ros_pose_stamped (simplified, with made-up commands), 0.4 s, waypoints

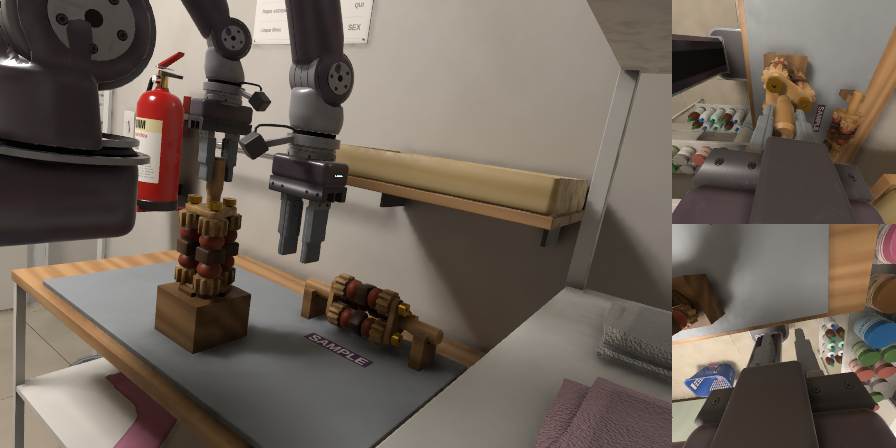R 332 -232 252, 0 0 -100, 0 -100 0, 31. L 384 28 313, 0 0 -100, 99 -12 0, 29. Base. Camera -109 -621 405, 78 59 -19, 62 -77 14
right_pose: {position: {x: 0.3320, y: -0.2325, z: 0.2518}, orientation: {x: -1.000, y: 0.001, z: -0.002, w: 0.002}}
right_gripper: {position: 0.0310}
left_pose: {position: {x: 0.3835, y: 0.0278, z: 0.3129}, orientation: {x: -0.750, y: -0.662, z: -0.001, w: 0.002}}
left_gripper: {position: 0.0292}
base: {forward: 0.0000, left: 0.0000, turn_left: 0.000}

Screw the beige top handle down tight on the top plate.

left_pose: {position: {x: 0.3834, y: 0.0274, z: 0.3131}, orientation: {x: -0.967, y: -0.255, z: 0.000, w: 0.001}}
left_gripper: {position: 0.0242}
base: {forward: -0.0001, left: 0.0000, turn_left: 0.000}
